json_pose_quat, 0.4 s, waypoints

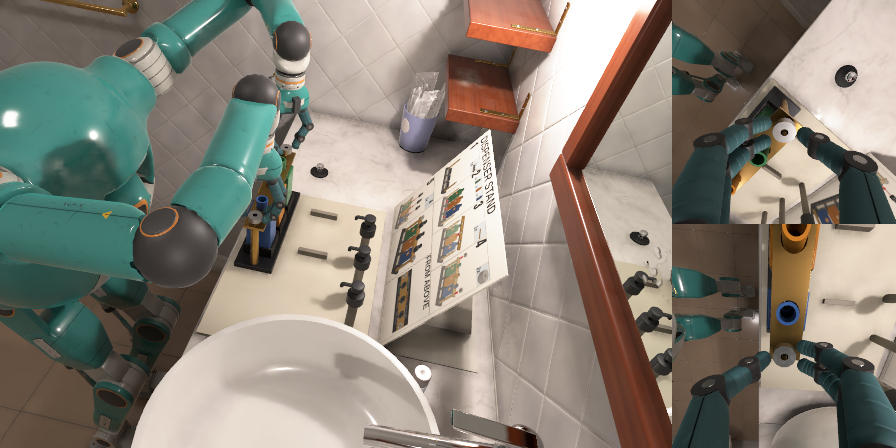R 387 5 160, 0 0 -100, 99 13 0, 28, tips 0 -23 145, 12 22 146, -12 22 147. L 386 239 159, 1 -1 -100, 77 63 0, 28, tips 0 23 145, 12 -22 146, -12 -22 147. Base. Camera 583 -647 773, -5 73 -68, 98 18 12
{"right": {"position": [0.387, 0.005, 0.160], "rotation": [0.000, -0.659, -0.752, 0.001], "gripper": 0.028, "thumb": [0.000, -0.023, 0.145], "index": [0.012, 0.022, 0.146], "middle": [-0.012, 0.022, 0.147]}, "left": {"position": [0.386, 0.239, 0.159], "rotation": [0.006, 0.428, 0.904, -0.002], "gripper": 0.028, "thumb": [0.000, 0.023, 0.145], "index": [0.012, -0.022, 0.146], "middle": [-0.012, -0.022, 0.147]}, "base": [0.000, 0.000, 0.000]}

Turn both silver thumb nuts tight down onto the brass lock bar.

{"right": {"position": [0.387, 0.004, 0.156], "rotation": [-0.001, -0.253, -0.968, 0.005], "gripper": 0.019, "thumb": [0.000, -0.019, 0.145], "index": [0.012, 0.018, 0.146], "middle": [-0.012, 0.017, 0.147]}, "left": {"position": [0.386, 0.240, 0.154], "rotation": [0.006, -0.014, 1.000, -0.002], "gripper": 0.020, "thumb": [0.000, 0.019, 0.145], "index": [0.012, -0.018, 0.146], "middle": [-0.012, -0.017, 0.147]}}
